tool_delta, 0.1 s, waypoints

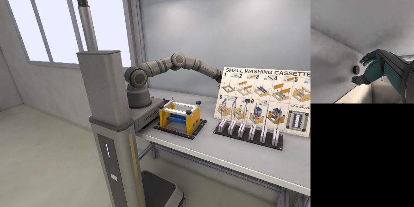R 533 478 1027, 20 88 -43, 98 -13 18, 45, tips 12 10 105, 18 68 105, 3 68 105. Base. Camera 502, -3 40 92, 100 8 0

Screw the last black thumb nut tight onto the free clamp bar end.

R497508517500500500501t500500500i500500500m500500500 B500500500
